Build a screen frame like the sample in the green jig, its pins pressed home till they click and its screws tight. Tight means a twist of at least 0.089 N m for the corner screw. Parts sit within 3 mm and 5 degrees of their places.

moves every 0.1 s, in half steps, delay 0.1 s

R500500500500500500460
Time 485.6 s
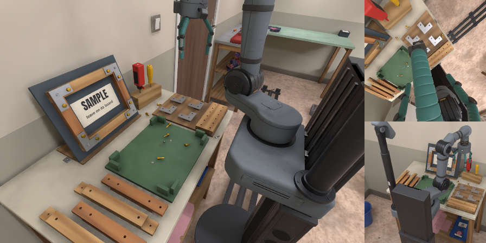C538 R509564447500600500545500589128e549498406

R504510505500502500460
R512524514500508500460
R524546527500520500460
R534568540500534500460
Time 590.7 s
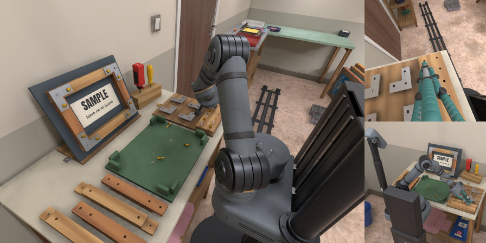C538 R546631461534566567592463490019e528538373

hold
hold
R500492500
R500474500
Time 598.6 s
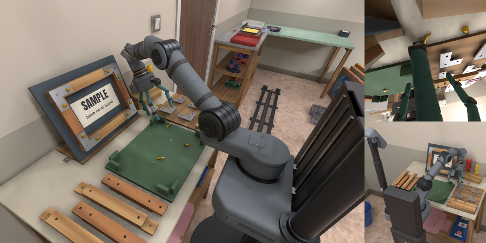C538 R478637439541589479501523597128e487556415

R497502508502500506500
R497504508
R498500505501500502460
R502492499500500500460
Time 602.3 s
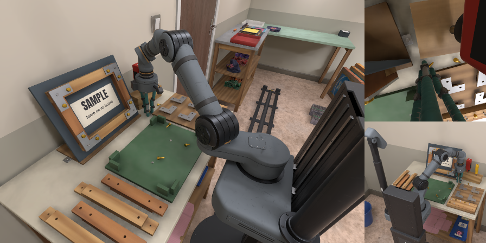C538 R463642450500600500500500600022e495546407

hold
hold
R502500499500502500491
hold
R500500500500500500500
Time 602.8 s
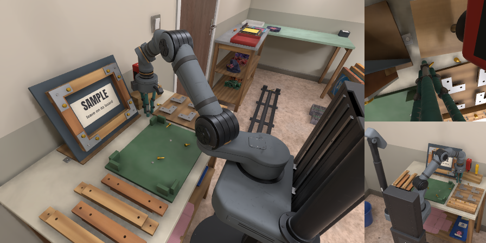C538 R463643450500600500500500600021e495546406

hold
hold
hold
R500478500
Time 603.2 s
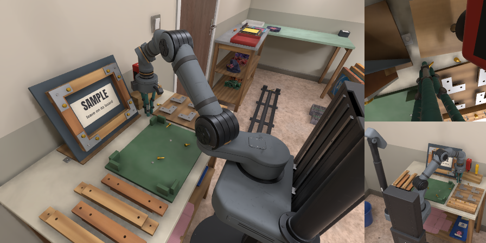C538 R463643450500600500500500600016e495546406

R502454499501502502500
R514430498499514507500
R534418494496528512500
R570430490495542519500
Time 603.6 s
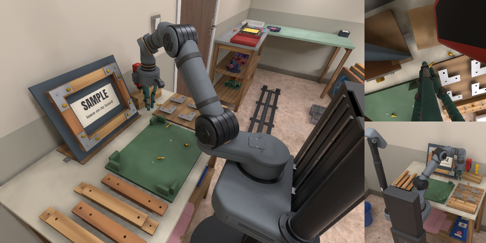C538 R465631450496600500508500600016e498541404

R599454482493552525500
R613476481487558527500
R616492482483560527500
R612500483480560526500e574482486
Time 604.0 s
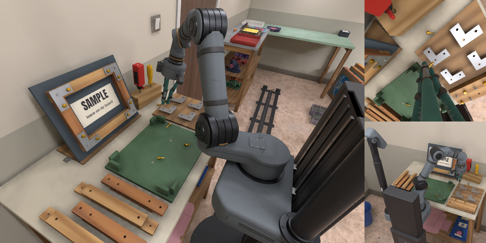C538 R487622446476597499545512588016e516528396

R610500482477560527500e572490496
R611500480472558527500e574494510
R612500483470554526500
R615500484468552527500
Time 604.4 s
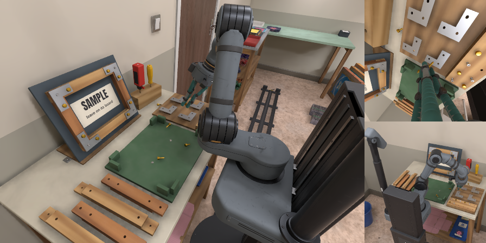C538 R512622442455589498574538556016e533525394

R616502482467550525500
R612508482468544522500
R600516484471534519500
R569526488478522514500
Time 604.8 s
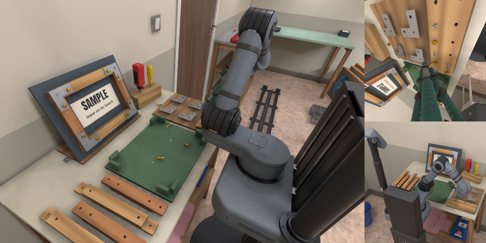C538 R536623439438579499577561516016e553527402

R538532493485512506500
R514528496492506501500
R504518498
R500510500
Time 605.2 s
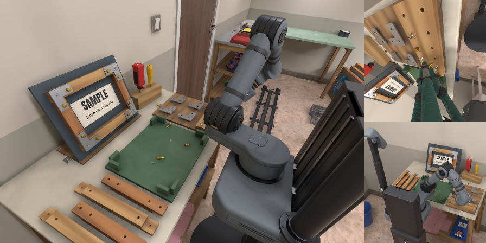C538 R544629437434575497575566503016e565532408

R500504500
hold
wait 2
R498506501
R496510502
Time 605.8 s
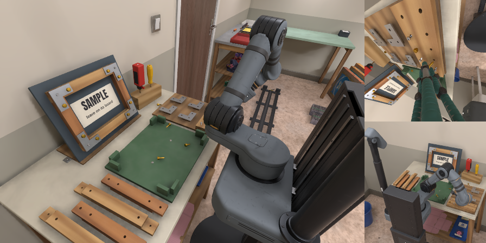C538 R544629437434575497575566503016e565532408

R498510501
R502510499
R506506500
R509500501
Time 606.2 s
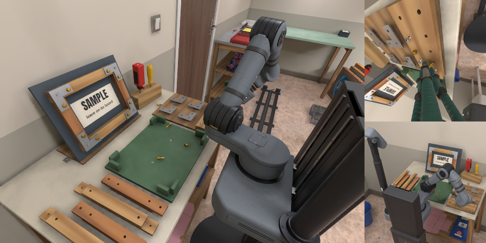C538 R544632438434575497575566504016e566534409

R509500501
R509502501
R509502501
R509504501
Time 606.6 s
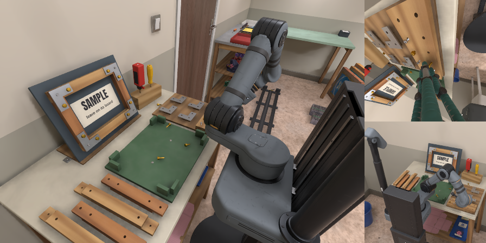C538 R545632438434575497575566503016e567534410

R507506501
R504508500
hold
hold
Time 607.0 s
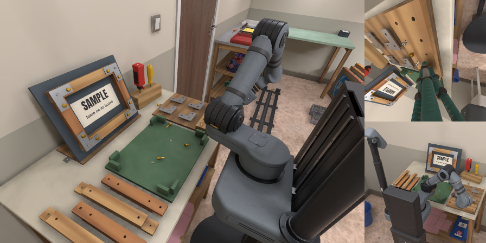C538 R547633438434575497575566503016e569535410

hold
R502500499500500500510
hold
hold
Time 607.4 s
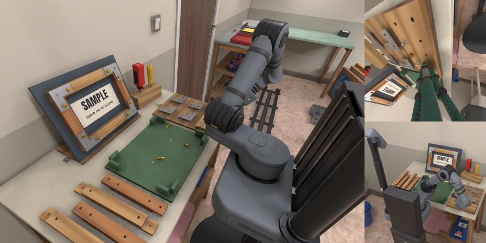C538 R547633438434575497575566503018e569535410

hold
hold
hold
R498490501
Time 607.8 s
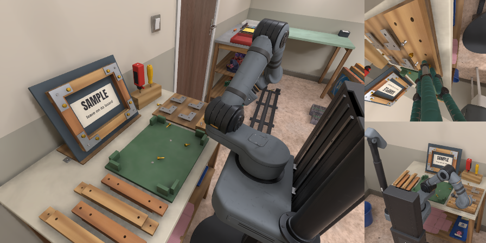C538 R547633438434575497575566503025e569535410

R498472501
R486462488507492497500
R465462467517480493500
R442472444525468487500
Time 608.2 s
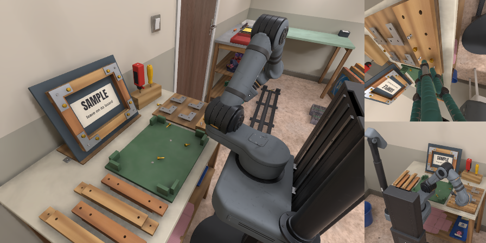C538 R545627436436577497576564509026e566531407

R429486430532456484500
R427496429536450483500
R431500434535446481500
R434500436531444481500
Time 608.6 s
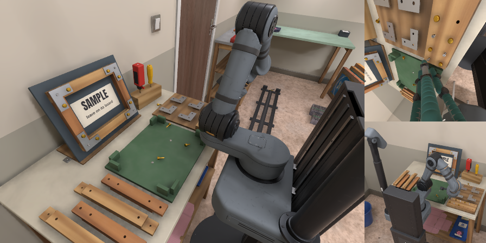C538 R530624421447585498573547550026e547522390

R437500437529442481500
R440502440526442480500
R441502442525442481500
R441500442523440482500
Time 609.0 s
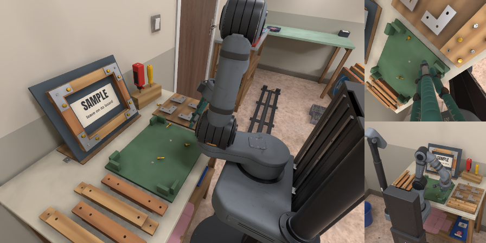C538 R516625407462593498548521585026e532518369

R441500442520438481500
R440500440518438480500
R438500439516438480500
R437500437514438481500
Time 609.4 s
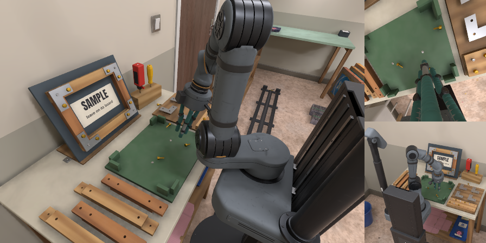C538 R502625394478598499504502600026e527517351

R434502435510438483500e488504466
R431506434508440482500
R433514433506444482500
R443524448504454488500
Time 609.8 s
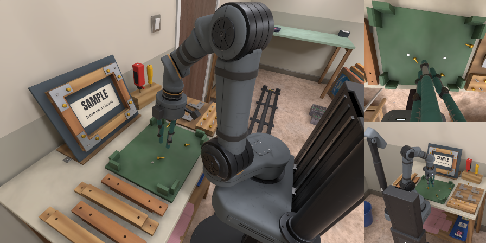C538 R487626379494600500458498591026e523518343

R465532467500470494500
R484530483499484498500
R495522493
R499512498
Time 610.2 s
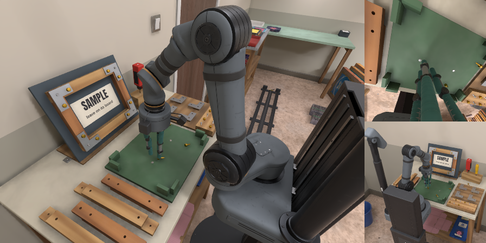C538 R480632373500600500440500580026e516521344

R501506502
R503502501500500500500
hold
hold
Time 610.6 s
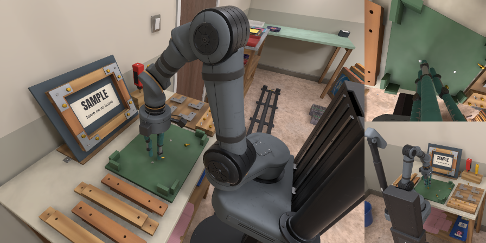C538 R481633373500600500440500580026e515521345

hold
R498514501
R499526503498498501500
R499528503
R501524502
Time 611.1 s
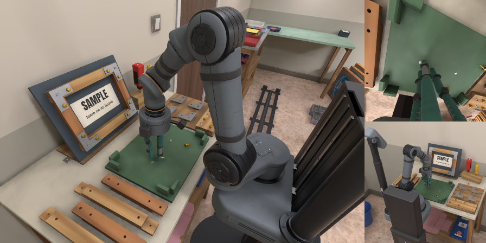C538 R480636373500600500440500580026e513522346

R500514500
R500504500500500500488
hold
R500502500
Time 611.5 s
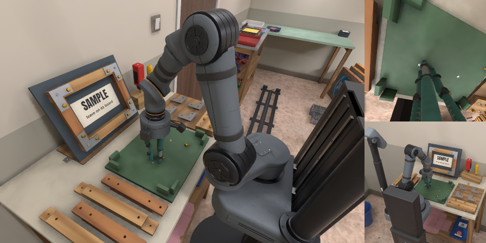C538 R480640373500600499440500580024e511523348

hold
hold
R499482498
R501458502502502499500
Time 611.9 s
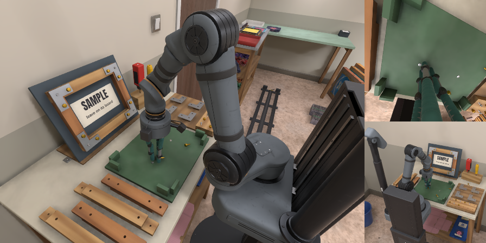C538 R480640373500600499440500580016e511523348

R511436515506512498500
R525428533509524496500
R544442564515538494500
R563466589519550494500
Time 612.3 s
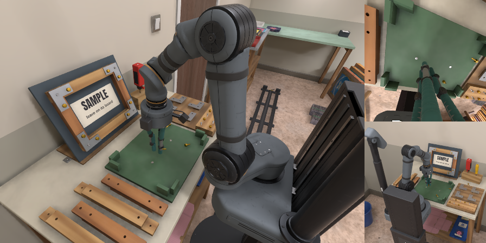C538 R483627377501600504447498585016e518519343

R570484601522558495500
R573496602524560496500
R571500598528560499500
R571500596531562502500
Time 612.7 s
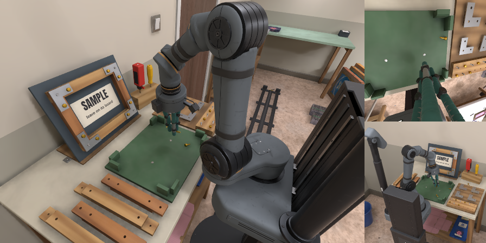C538 R498622397508598517485484598016e522519345

R569500592532560504500
R566500591533558506500
R564498590534558509500
R564498590535558511500
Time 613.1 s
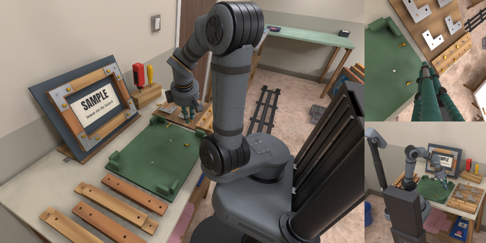C538 R513622418516593534530463588016e522519351

R566498591538556514500e505518533
R567498593539554516500e508522534
R569498592541552520500e513530540
R569498597540550522500e520534542
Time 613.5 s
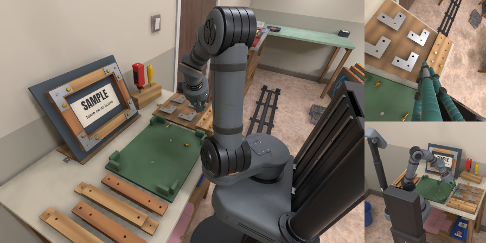C538 R527622438524584549566449555016e523523359

R572500600540548522500
R572500600540544522500
R566508591535536522500
R557518578529528518500
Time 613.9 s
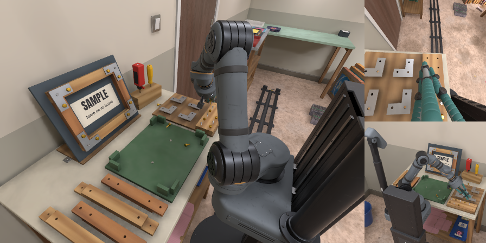C538 R543622460531572562587452512016e527531369

R539528553522520512500
R521534528515512509500e513538521
R509528511509506505500e504522516
R502520504
